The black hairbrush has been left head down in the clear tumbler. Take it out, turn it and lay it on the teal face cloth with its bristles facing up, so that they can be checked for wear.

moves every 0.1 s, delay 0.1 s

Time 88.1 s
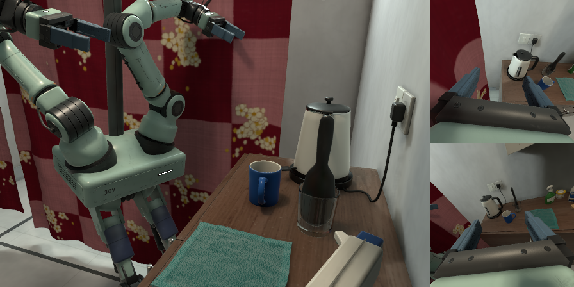C519 R436500426596528494489517402094e336498489 L519498528582545465457509410094e433494487

hold
L500499498500500501500
L500497496501501503500
L500494491503503506500
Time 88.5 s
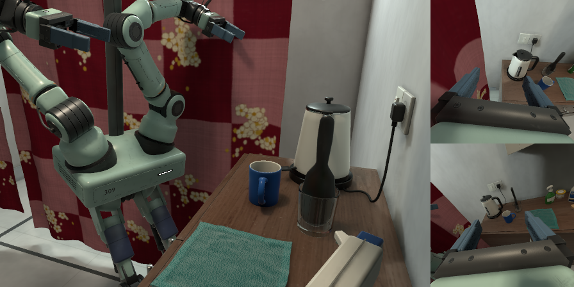C519 R436500426596528494489517402094e336498489 L519498528582545465457509410094e433494487

L499490485505506510500
L499487479507510513500
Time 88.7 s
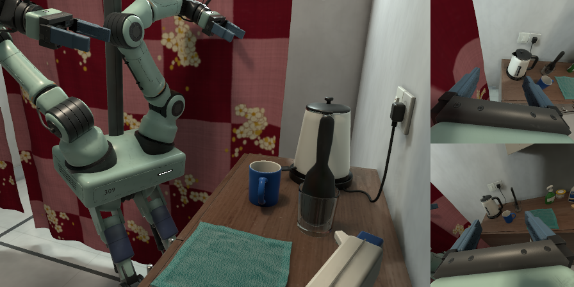C519 R436500426596528494489517402094e336498489 L519498527581548465456509411094e434494487

L498485476509514515500
L498486475509518515500
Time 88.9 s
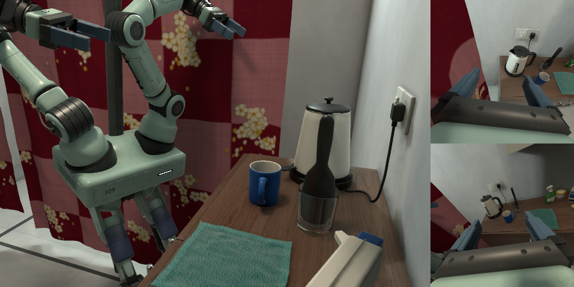C519 R436500426596528494489517402094e336498489 L518496524576554463452509413094e435493488

L498486476509520514500
L498488478509522512500
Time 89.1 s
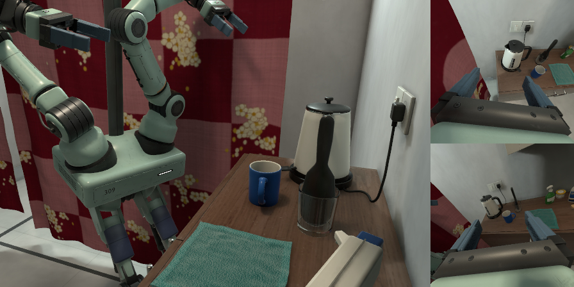C519 R436500426596528494489517402094e336498489 L518493520568562460444509418094e436490491

L498488479509523510500e514483524
L498489479509524509500e520486520
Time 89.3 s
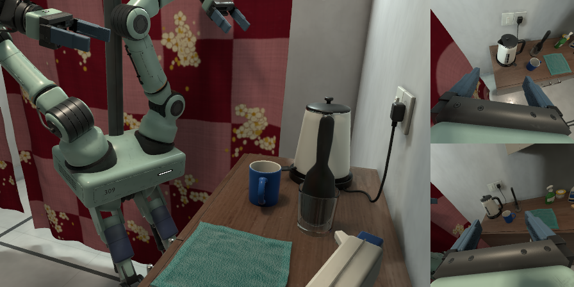C519 R436500426596528494489517402094e336498489 L518491516558569456434508425094e437487496

L499490479508524508500e522487518
L500491479508524508500
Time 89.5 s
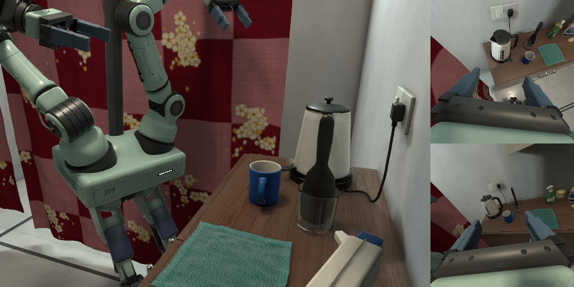C519 R436500426596528494489517402094e336498489 L517489513548574453424508435094e440485499

L500492479508525507500e514486528
L501493479508525506500e509485536
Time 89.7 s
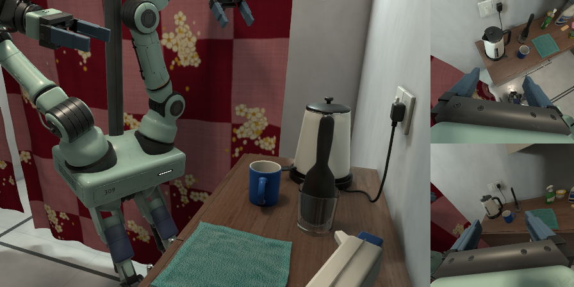C519 R436500426596528494489517402094e336498489 L517488510539578451416507446094e444483502

L501494478507526505500e508485543
L503495478506525504500e512486545
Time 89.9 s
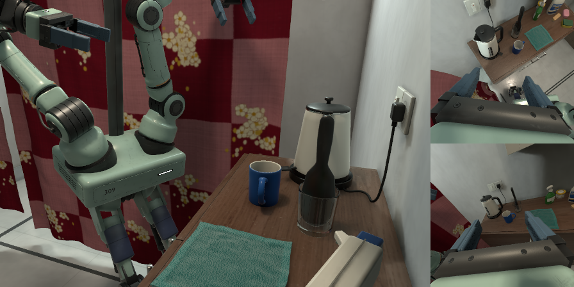C519 R436500426596528494489517402094e336498489 L517487506529582450409506458094e445480507

L504496477506526504500e518488545
L505498476505526503500e524490543
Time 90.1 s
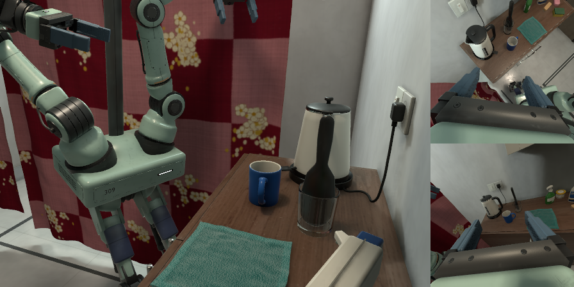C519 R436500426596528494489517402094e336498489 L518486503519584450404505472094e447478514

L506499474505526503500e531493540
L508501472504526502500e537496532
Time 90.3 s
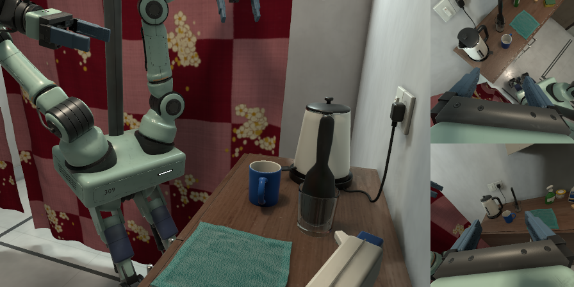C519 R436500426596528494489517402094e336498489 L518486499510586451401504486094e450476521

L510503470503526502500
L514509463501525502500
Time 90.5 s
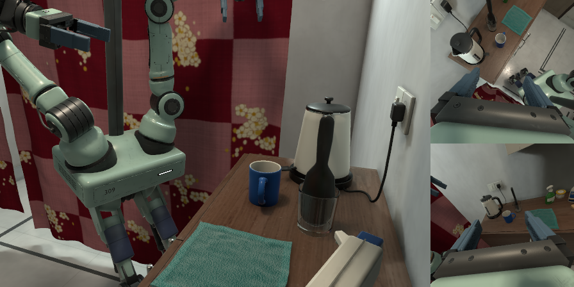C519 R436500426596528494489517402094e336498489 L519486495502588452400502500094e456475527

L520515455499522503500
L526521447496516503500e557511515
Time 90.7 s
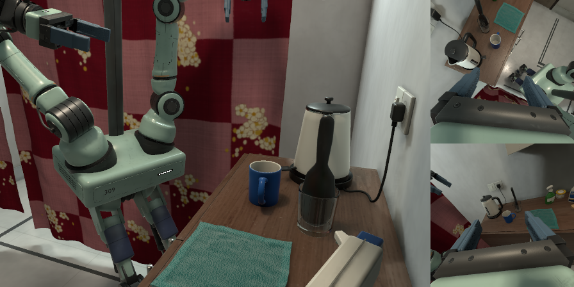C519 R436500426596528494489517402094e336498489 L521487490494588454401501514094e463476529

L531526443493509502500e560515520
L533530442491504502500e569524529
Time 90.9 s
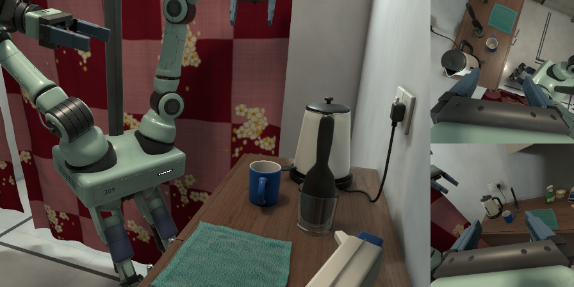C519 R436500426596528494489517402094e336498489 L526491480486588454404499526094e477478532

L533533441490501502500
L533535440489500502500
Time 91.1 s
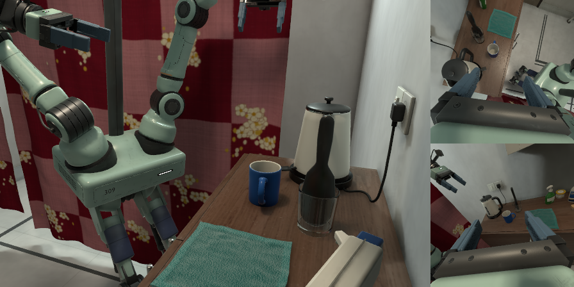C519 R436500426596528494489517402094e336498489 L530495473485586452404499528094e482480535

L533538438489499502500
L532542438490499502500
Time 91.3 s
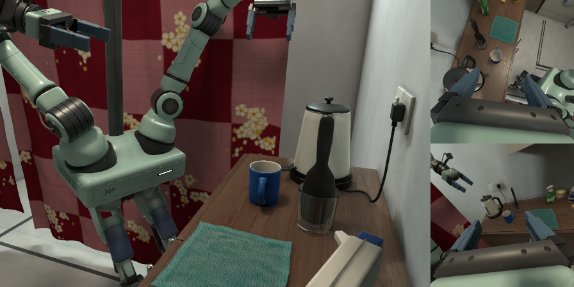C519 R436500426596528494489516402094e336498489 L536501462483582446404499529094e500489539

L531545439490499502500
L530547441491500502500
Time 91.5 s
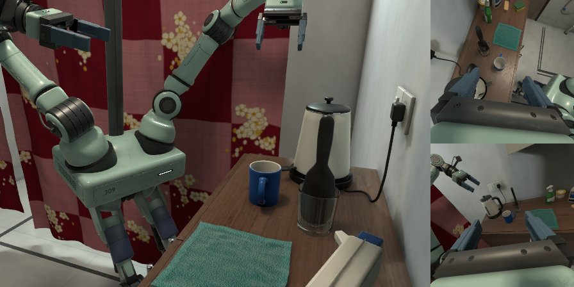C519 R436500426596528494489517402094e336498489 L540506455482580442404499528094e504492538

L530548443491500502500e538539473
L528549444492500502500e535541470
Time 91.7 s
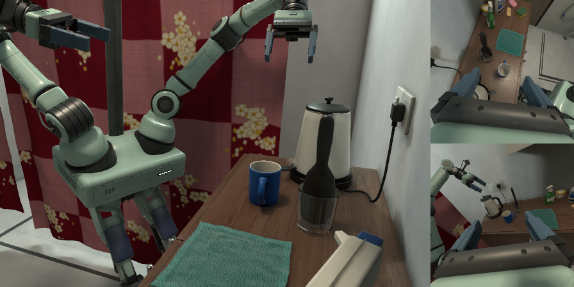C519 R436500426596528494489517402094e336498489 L545513446481576438404499528094e510497534

L527550444492500502500
L524550445492499502500
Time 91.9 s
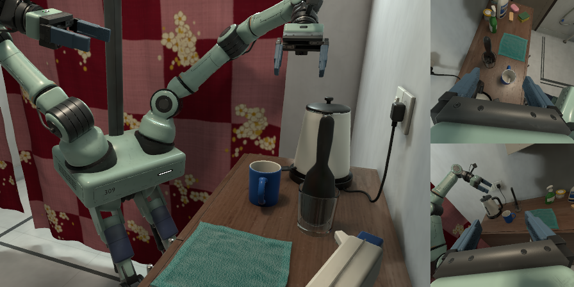C519 R436500426596528494489517402094e336498489 L549520437480573435404499529094e516503529

L522551446493499502500
L516547450494499501500
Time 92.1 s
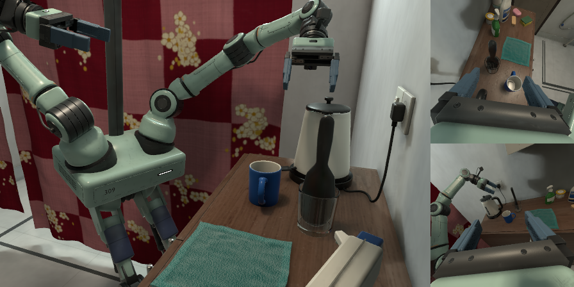C519 R436500426596528494489517402094e336498489 L553528428479570432404499529094e521510524

L511542456496500501500
L506533465497500500500
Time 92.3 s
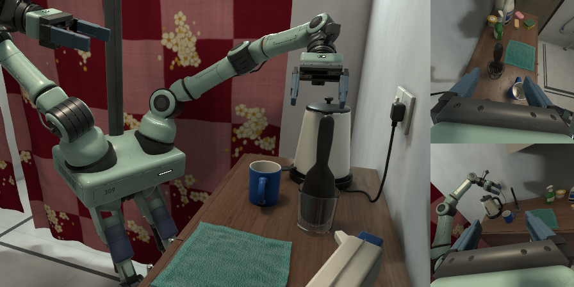C519 R436500426596528494489517402094e336498489 L556535420478567429404499528094e523516518

L502524475
L500514485
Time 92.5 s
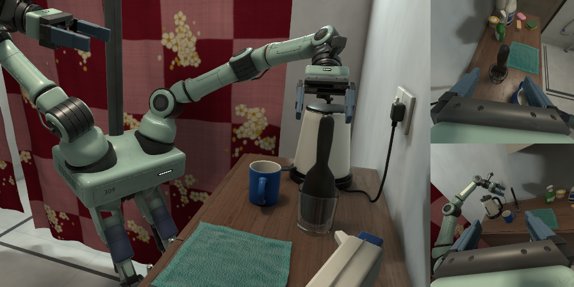C519 R436500426596528494489517402094e336498489 L558541414478566428404499529094e525521513

L499507493
hold
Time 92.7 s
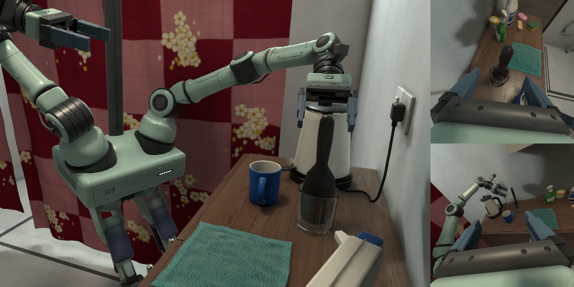C519 R436500426596528494489517402094e336498489 L558544411478565427404499529094e525523510

hold
hold
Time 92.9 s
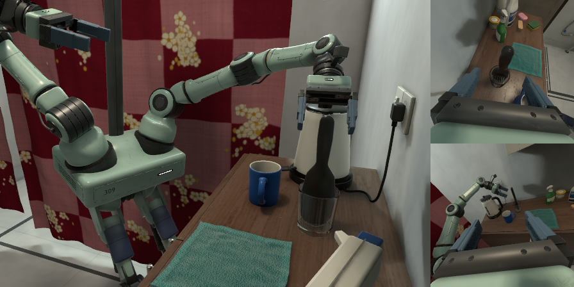C519 R436500426596528494489517402094e336498489 L557545410478565427404500529094e525523510

hold
L499503496
L497508490500501500500
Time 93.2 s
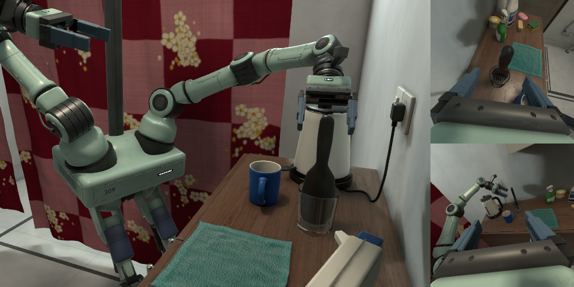C519 R436500426596528494489517402094e336498489 L558545410478565427404500528094e525523510

L494516481500503501500
L491523474500504501500
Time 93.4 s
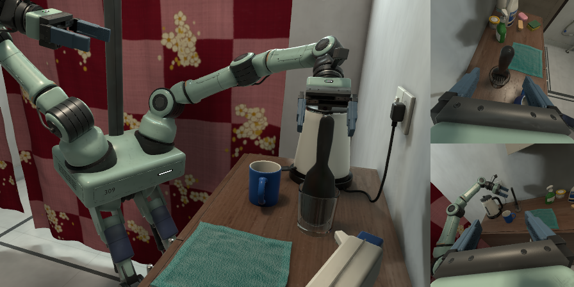C519 R436500426596528494489517402094e336498489 L557546409478565427404500529094e525523509

L490526471
L490524473
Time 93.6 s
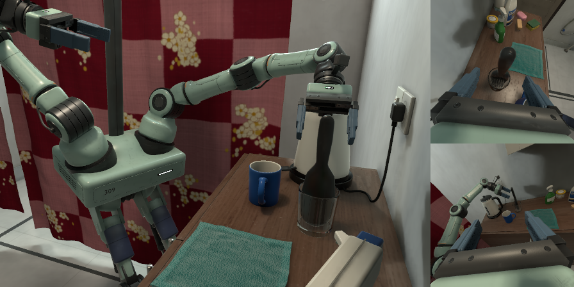C519 R436500426596528494489517402094e336498489 L556550404476565428405499531094e524526505

L493518479
L495513485
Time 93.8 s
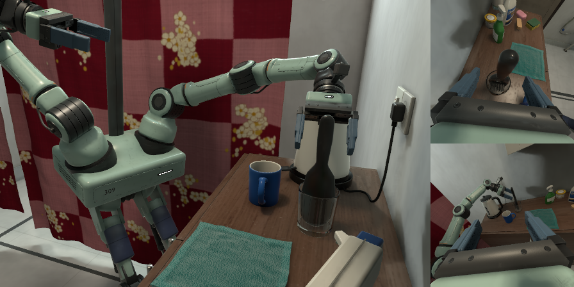C519 R436500426596528494489517402094e336498489 L554554400475565428405499532094e524529501

hold
hold
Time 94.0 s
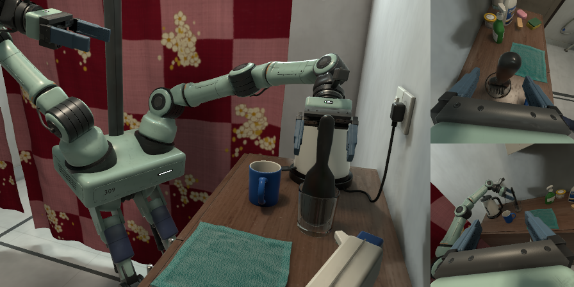C519 R436500426596528494489517402094e336498489 L553556398475565428405499532094e523530499

hold
L500501500500500500460
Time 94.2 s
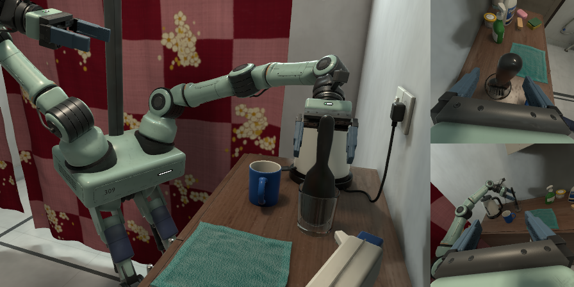C519 R436500426596528494489517402094e336498489 L553556397475565428405499532094e523531498

L500501500500500500460
L500501499500500500460
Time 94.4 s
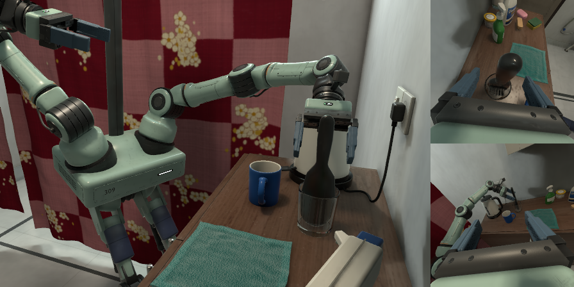C519 R436500426596528494489517402094e336498489 L553556397475565428405499532080e523531498

L500500500500500500460
L500500500500500500460
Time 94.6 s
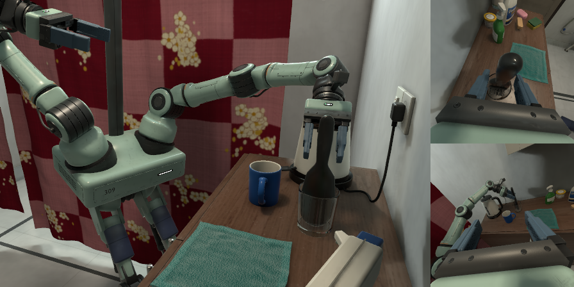C519 R436500426596528494489517402094e336498489 L553556397475565428405499532040e523531498

L500500500500500500472
hold
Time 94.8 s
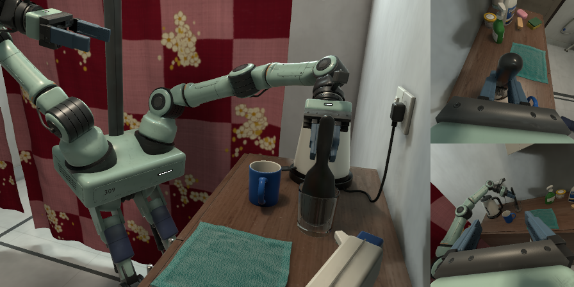C519 R436500426596528494489517402094e336498489 L553556397475565428405499532027e523531498

hold
R500497500e504495504 L500497499e500496500
R500490499e513484510 L501489499e500481501
R501480499e521472515 L501477498499501499500e501462502
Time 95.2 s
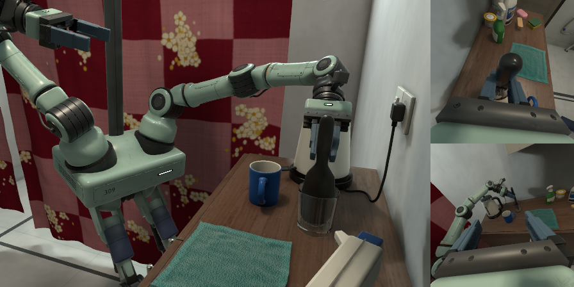C519 R436500426596528494489517402094e336498489 L553556397475565428405499532027e523531498

R502471498e526464517 L502466498e501447502
R502467498e528462516 L503463498e502439503
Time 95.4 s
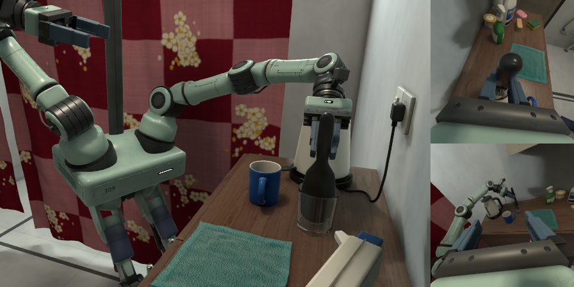C519 R436496426596528494489516402094e341491492 L553552397475565428405500532027e523522498

R501468499e527465515 L502467499e503436504
R500475500e525470515 L501475501e505436506
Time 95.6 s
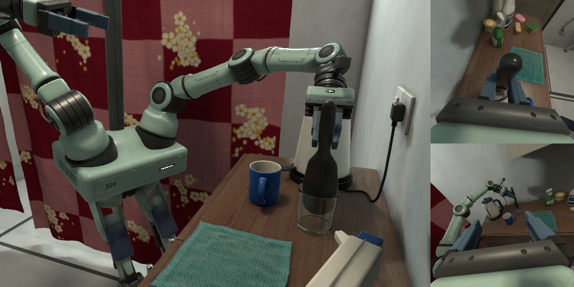C519 R437491426596528494489516402094e346485495 L553546396475564428406500533027e523512498

R499485502e522478514 L499488503501499501500e503448505
Re516487510 L499497504e501467503
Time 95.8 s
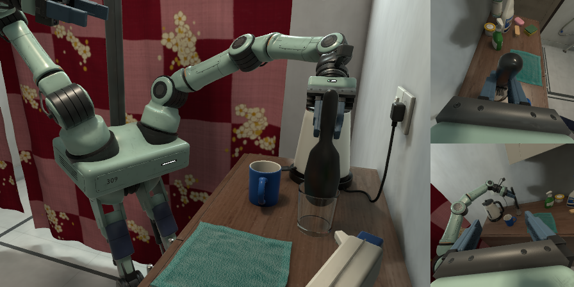C519 R437486426596528494489516402094e349481497 L553542396475564428406500533027e524503499

Le499485501
hold
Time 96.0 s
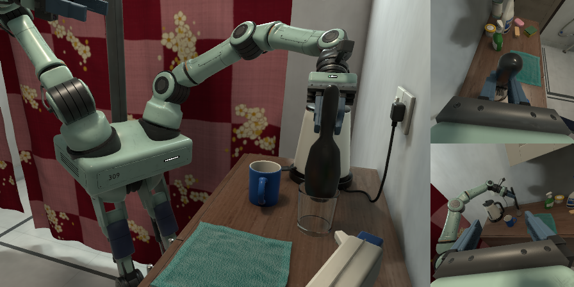C519 R437486426596528494489517402094e351480498 L554542396475565428405499532027e524500500

hold
hold
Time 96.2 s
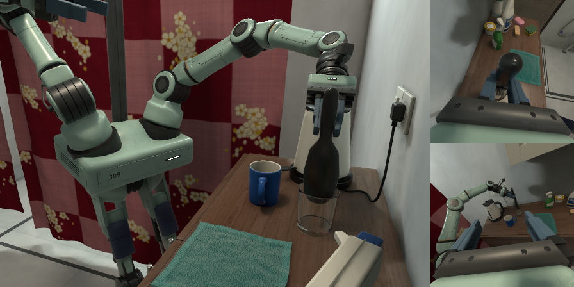C519 R436486426596528494489517402094e352480499 L553543397475565428405499532027e524499500

hold
L501495499
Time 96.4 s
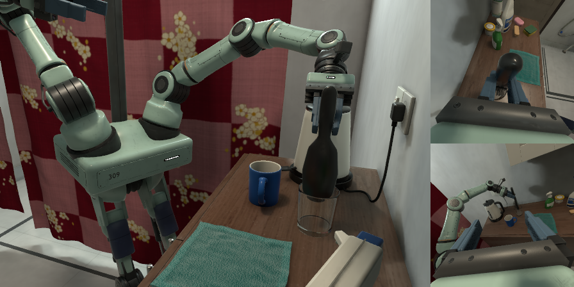C519 R436486427596528494489516402094e352480499 L553542397475565428405499532027e524499500

L500487500
L499473500
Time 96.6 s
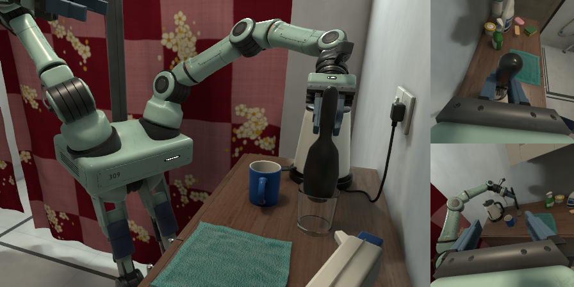C519 R437486426596528494489517402094e352480498 L553542397475565428405499532027e524499500

L499463500500501499500
L496467499500506494500
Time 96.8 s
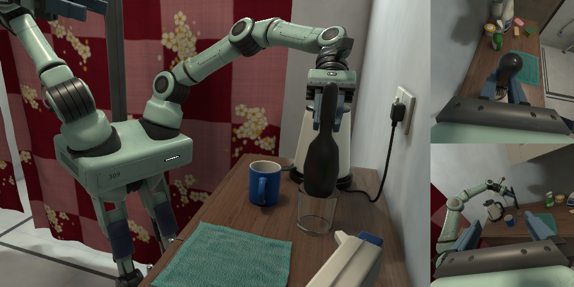C519 R436486426596528494489517402094e352480498 L553539397475565428405499532027e523498499

L492478500500511488500
L488490500500515483500
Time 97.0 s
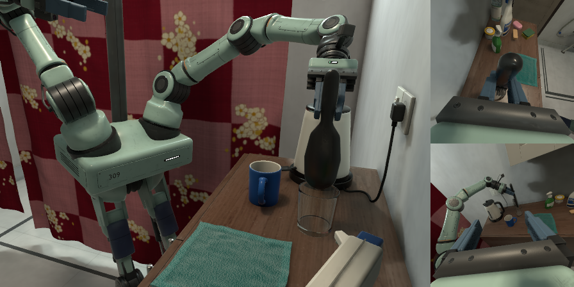C519 R436486426596528494489517402094e352480498 L553533397475565429406500533027e522497498

L487495500500517481500
L485499500500517480500
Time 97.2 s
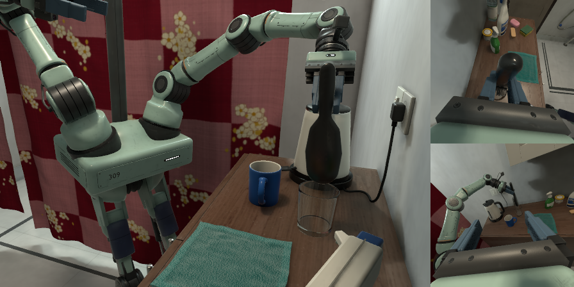C519 R436486426596528494489517402094e352480498 L551531397475568431410510542027e520495497

L484500500501518481500
L482502501501518481500
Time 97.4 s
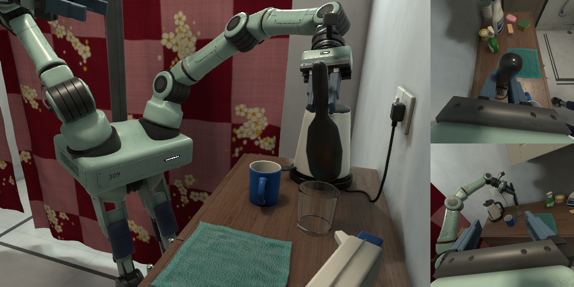C519 R436486426596528494489517402094e352480498 L549531397476570433415518549027e519495497

L481503501501518481500
L479505500500518480500
